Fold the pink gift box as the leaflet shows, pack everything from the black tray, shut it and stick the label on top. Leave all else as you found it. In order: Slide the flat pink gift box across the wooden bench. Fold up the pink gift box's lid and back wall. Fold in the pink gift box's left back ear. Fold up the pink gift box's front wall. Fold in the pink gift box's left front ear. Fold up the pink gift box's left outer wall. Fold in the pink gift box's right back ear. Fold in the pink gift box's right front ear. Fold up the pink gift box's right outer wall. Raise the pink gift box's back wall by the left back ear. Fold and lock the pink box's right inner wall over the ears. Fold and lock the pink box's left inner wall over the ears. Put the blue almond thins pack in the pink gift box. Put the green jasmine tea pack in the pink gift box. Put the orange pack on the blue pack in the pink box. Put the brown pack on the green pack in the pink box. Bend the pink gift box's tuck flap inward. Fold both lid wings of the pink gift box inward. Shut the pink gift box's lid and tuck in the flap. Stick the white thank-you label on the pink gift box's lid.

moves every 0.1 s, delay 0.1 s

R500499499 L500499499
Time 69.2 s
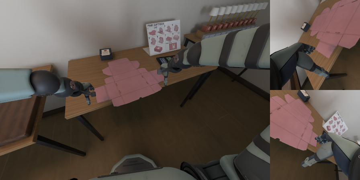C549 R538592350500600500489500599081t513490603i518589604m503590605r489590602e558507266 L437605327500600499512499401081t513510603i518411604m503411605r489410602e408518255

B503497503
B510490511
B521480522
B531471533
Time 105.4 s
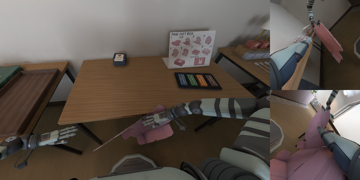C549 R530655307477597498403477489021t547587563i522618584m507624591r486620584e609567287 L405647283541590516417544466025t547413562i523380582m503371585r485379582e374556236

Rr500501499
Rm500501499
Rm500501498
R501500499 L500500498
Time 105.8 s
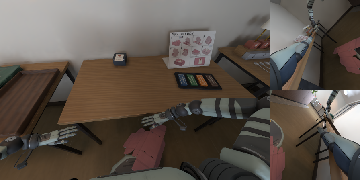C549 R530655307478597497403477489024t546587562i522618585m503629586r485621582e609567286 L405647283541590516417544466025t547413562i523380582m503371585r485379582e374556235

R502501499
Rm500501498 L501500498
Rm500501499 L501500499
Rm500502498
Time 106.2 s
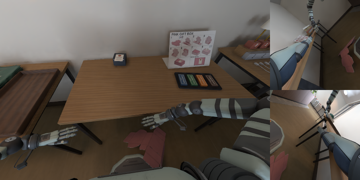C549 R531655307478597497403477489023t546587562i522618585m504628587r485621582e609567286 L405648282541590516417544466025t547413562i523380582m503371585r485379582e374556235

Rm500502497
Rm500501499
Rt504498501i500501499
Rt517482511i499493506m500497503r501498502
Rt517457527i497483514m500483513r502491509
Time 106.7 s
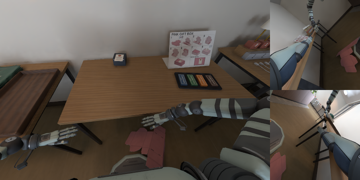C549 R531655307478597497403477489024t547587563i522618584m504629586r485621582e609567286 L405648282541590516417544466025t547413562i523380582m503371585r485379582e374556236

Rt496435537i496476517m500470517r503479516
Rt459424531i497483511m500470513r503475516
Rt454445517i499486507r502484509
Rt465469503m500489502r502488504
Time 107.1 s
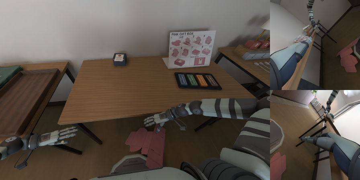C549 R531655307478597497403477489062t550523602i518596601m504600604r488602598e609567286 L405648282541590516417544466025t547413562i523380582m503371585r485379582e374556236

Rt483485497
Rt492496499
R506501495t497503500i500496501m500496500r500495501
R514503488t499509501i500493501m500493500r500492500
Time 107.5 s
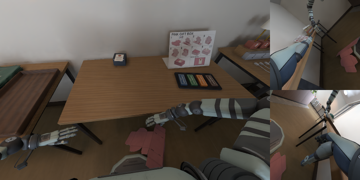C549 R531655307478597497403477489081t514492604i518589604m504590605r490590602e609567286 L405648282541590516417544466025t547413562i523380582m503371585r485379582e374556236

R524506478t500510500i500491501m500490500r500490500
R532508469500500499500i500491500m500489500r500490500
R532515465501498497500t500505499i500490500m500489500r500490500
R525524465503494494500t500504499i500496500m500495500r500495500e510513478
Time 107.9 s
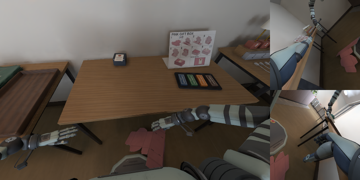C549 R539658299478597497403478489063t513503606i518579606m504579605r490579602e616570276 L405648282541590516417544466025t547413562i523380582m503371585r485379582e374556235

R514531471504490490500t500502500i500496500m500495500r500495500
R504534478505488488500t500503500i500497500
R497534483506488487500i500498500m500499500
R494535484506488487500t500514499i499492500m500496500
